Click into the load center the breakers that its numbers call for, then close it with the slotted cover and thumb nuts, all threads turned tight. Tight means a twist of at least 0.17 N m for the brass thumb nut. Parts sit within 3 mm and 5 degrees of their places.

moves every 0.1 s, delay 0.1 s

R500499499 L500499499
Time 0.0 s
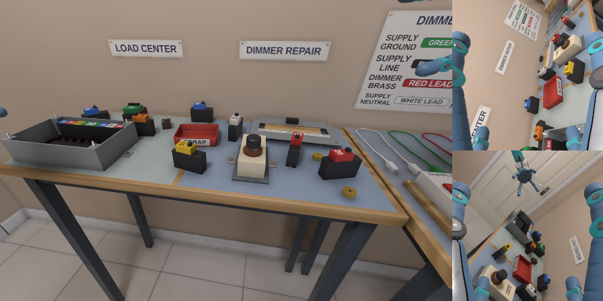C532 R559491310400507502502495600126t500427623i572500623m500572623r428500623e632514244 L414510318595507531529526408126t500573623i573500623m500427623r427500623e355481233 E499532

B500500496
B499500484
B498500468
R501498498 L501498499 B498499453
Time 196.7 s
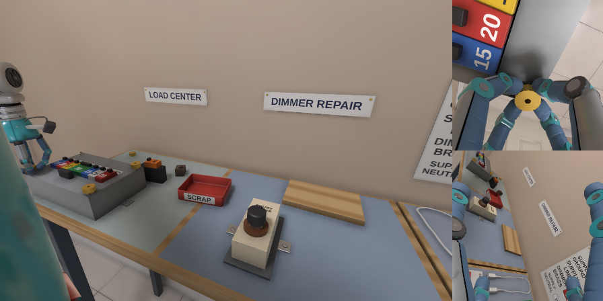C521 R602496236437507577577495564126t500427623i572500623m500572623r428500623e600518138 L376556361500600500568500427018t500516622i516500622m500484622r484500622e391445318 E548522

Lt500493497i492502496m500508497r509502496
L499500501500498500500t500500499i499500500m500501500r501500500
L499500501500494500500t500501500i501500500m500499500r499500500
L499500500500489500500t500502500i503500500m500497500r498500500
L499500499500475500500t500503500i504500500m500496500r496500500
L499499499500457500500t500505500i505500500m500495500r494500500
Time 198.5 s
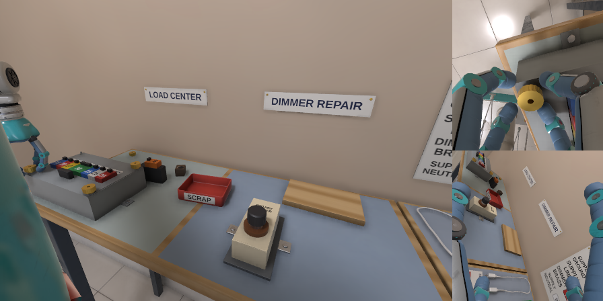C521 R602496236437507577577495564126t500427623i572500623m500572623r428500623e600518138 L376556360500600500468500595035t500524623i524500623m500476623r476500623e396444322 E548522

L500499500500441500500e500500500
L500499500500441500500
L500499500500441500500
L499499499499441501500
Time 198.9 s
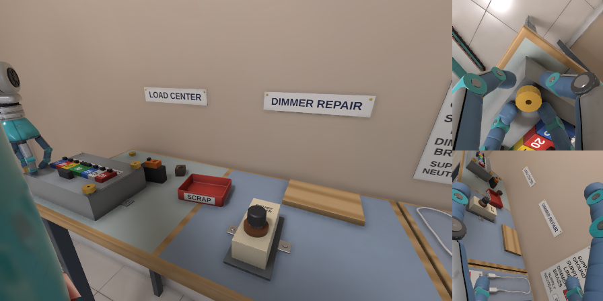C521 R602496236437507577577495564126t500427623i572500623m500572623r428500623e600518138 L376556360500600500406500535035t500524623i524500623m500476623r476500623e397444322 E548522

L500499500499441501500
L500499500500441500500
L500499500500441500500
L500499500500441500500
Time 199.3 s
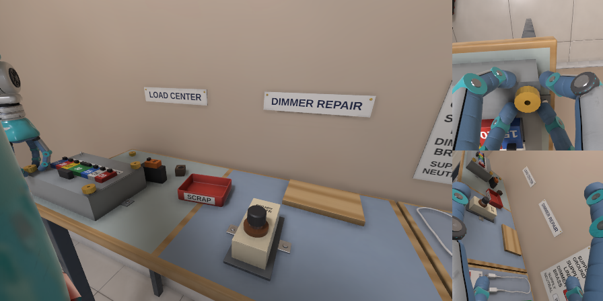C521 R602496236437507577577495564126t500427623i572500623m500572623r428500623e600518138 L376556360500600500414500450035t500524623i524500623m500476623r476500623e398444324 E548522

L500499500500441501500
L500499499499442501500
L500499499499441500500
L499499500500441500500m500499500
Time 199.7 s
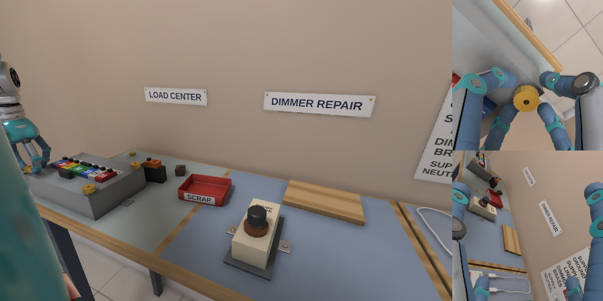C521 R602496236437507577577495564126t500427623i572500623m500572623r428500623e600518138 L376556360500600500484499401035t500524623i524500623m500476623r476500623e400444325 E548522

L499499500500454500500
L499499500500478500500
hold
hold
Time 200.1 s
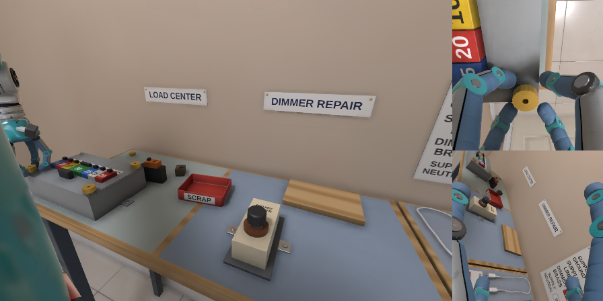C521 R602496236437507577577495564126t500427623i572500623m500572623r428500623e600518138 L376556360500600500537500407035t500524623i524500623m500476623r476500623e401444326 E548522

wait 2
L500499500500501500500t500495500i495500500m500504500r503500500
L500499500500502500500t500494500m500505500r504500500
L500499500500503500500t500494500i494500500m500505500r504500500
L500500499500505500500t500494500i494500500m500499500r504500501
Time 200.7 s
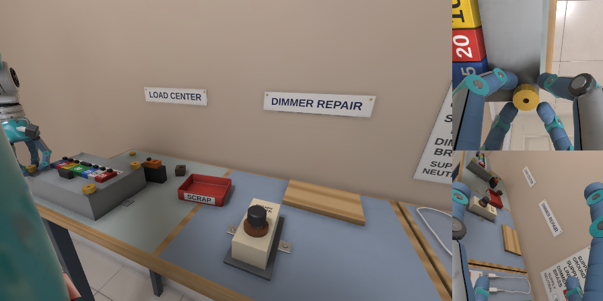C521 R602496236437507577577495564126t500427623i572500623m500572623r428500623e600518138 L376556361500600500534500406029t500520623i520500623m500477624r479500623e401444326 E548522

L500500499500512500500t500496500r504500501
L501500499500521500500t500499499i497500499m500503499r501500500
L500500499500537500500t500495497i492500496m500510496r506500496
L499500499500551499500t500491495i487500493m500516494r513500493
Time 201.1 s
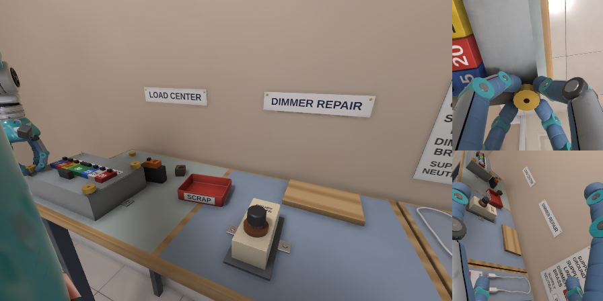C521 R602496236437507577577495564126t500427623i572500623m500572623r428500623e600518138 L376556360500600500510500401026t500517623i518500624m500478623r481500624e401444325 E548522

L498499499500557500500t500492496i489500494m500512495r510500494
L499498500500558500500t500494497i490500495m500509496r509500496
L499498500500558500500
L499498500501558499500
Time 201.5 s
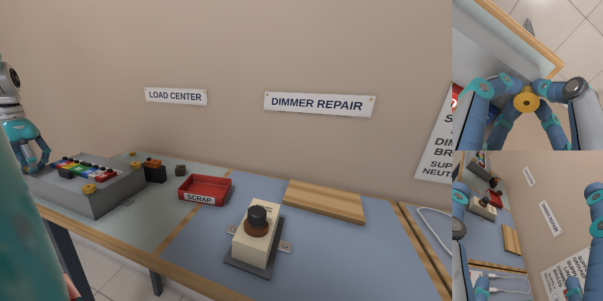C521 R602496236437507577577495564126t500427623i572500623m500572623r428500623e600518138 L376556360500600500432500426019t500515622i516500622m500482622r483500622e399444324 E548522

L499498499501558499500
L500498499500559500500
L500498499500558500500
L500498499500558499500
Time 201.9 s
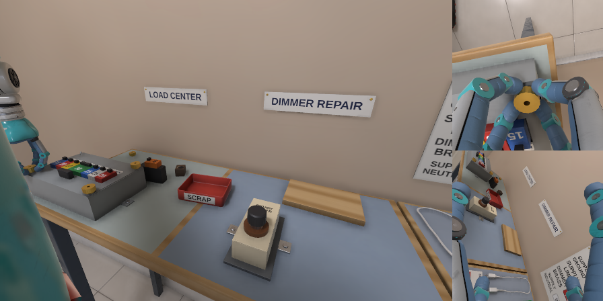C521 R602496236437507577577495564126t500427623i572500623m500572623r428500623e600518137 L376556360500600500400500505019t500515622i515500622m500482622r483500622e398444323 E548522

L500498499500558499500t500493497i489500495m500510495r511500495
L500498498500558500500t500492496i488500494m500512494r512500494
L500498498500558500500t500491495i487501493m500513493r514501493e495501495
L500498498500558499500m500513494r514501493
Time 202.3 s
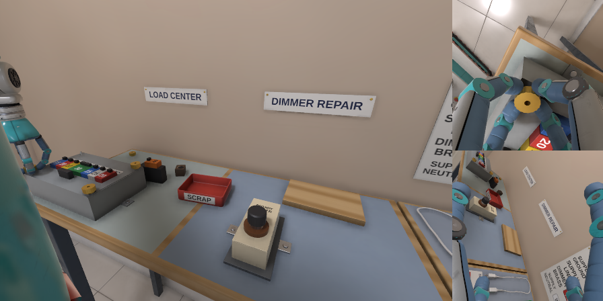C521 R602496236437507577577495564126t500427623i572500623m500572623r428500623e600518137 L376556361500600500440500580019t500515622i515500622m500483621r483500622e396444322 E548522

L500498498500558499500r514501493
L499498498500559500500i487501493r513501493
L499498497500558500500
L499498497500558499500
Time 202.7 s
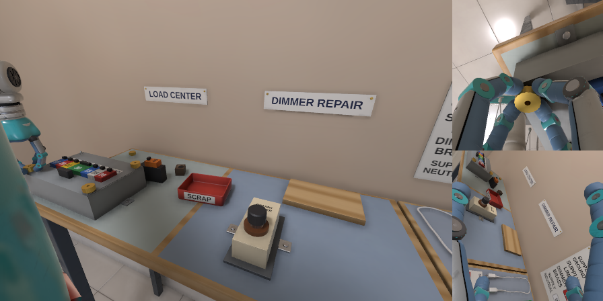C521 R602495236437507577577495564126t500427623i572500623m500572623r428500623e600518137 L376556361500600500533500594018t500515622i515500622m500483621r483500622e394444320 E548522

L499498497500558499500i487501494m499512494r513501494
L498498497500559500500i487501494m499512494r513501494
L498498498500558500500i487501494m499512494r513501494
L498498498500557500500i487502494m499512494r513502494
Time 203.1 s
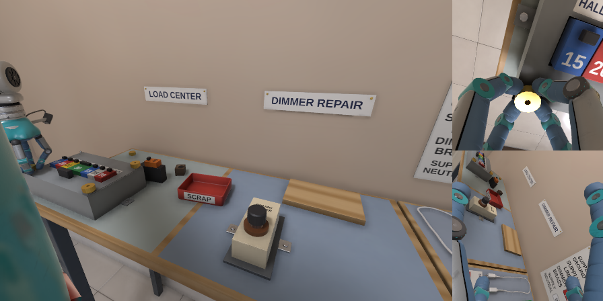C521 R602495236437507577577495564126t500427623i572500623m500572623r428500623e600518137 L376556361500600501594500535019t500515622i515500622m500484621r484500622e393445319 E548522

L498498498500557500500i487502494m499512494r513502494
L498498498500558500500i487502494m499512494r513502494
L497498498500559500500i487502494m499512494r512502494
L497498498500554500500i486502494m499513494r512502494
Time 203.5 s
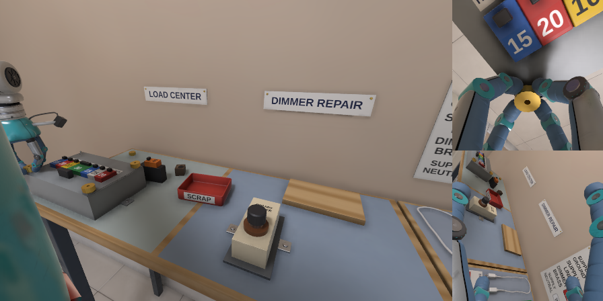C521 R602495236437507577577495564126t500427623i572500623m500572623r428500623e600518138 L376556361500600501592500461019t500515622i515500622m500484621r484500622e392445318 E548522

L497498498499534500500i486502494m499513494r512502494
Li486502493m499513494r512502494
Li486503493m499513494r512503494
Li486503493m499513493r512503494
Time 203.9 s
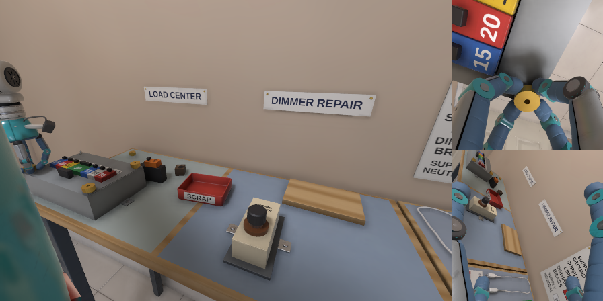C521 R602495236437507577577495564126t500427623i572500623m500572623r428500623e600518138 L376556361500600500568500427019t500515622i516500622m500483622r484500622e391445318 E548522

Lt500493497i489502495m499510495r509502496
Lt500497499i496501499m500503499r503501499
L497498499500498501500t500501500i501500500m500499500r499500500
L498498499500492501500t500502500i502500500m500498500r498500500
L498498499500483500500t500503500i503500500m500497500r497500500
L498499499500465500500t500504500i503500500m500496500r495500500
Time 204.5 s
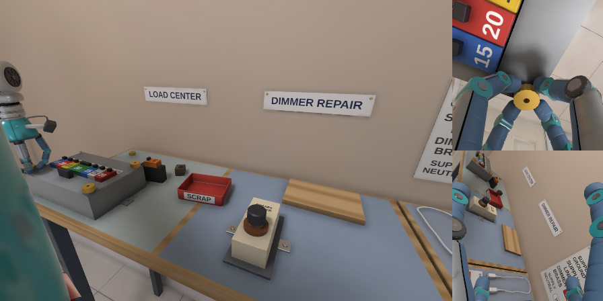C521 R602495236437507577577495564126t500427623i572500623m500572623r428500623e600518138 L376555360500600500577500436024t500518623i519500623m500481622r482500622e392445318 E548522

L499499499500449500500t500505500i505500499m500495500r495500500
L500499500500443500500t500504500i505500499
L500499500500442501500t500503500i504500500m500498501r497500501
L500499500500441501500i502500501m500499501
